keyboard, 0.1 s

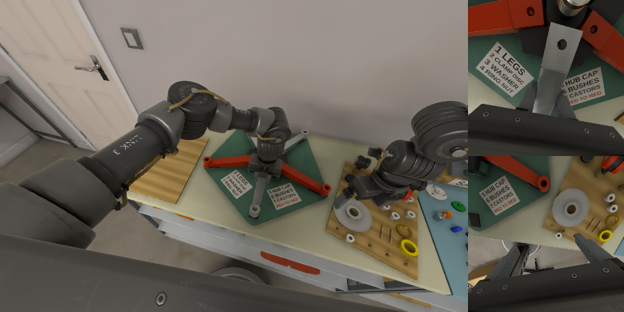R 363 505 221, 0 100 -1, 99 0 10, 110. L 112 630 375, 0 100 -1, 96 0 -28, 34. Base. Head 9 52. Camera 709, 0 79 62, 100 0 0

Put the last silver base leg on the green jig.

L> f5 x12
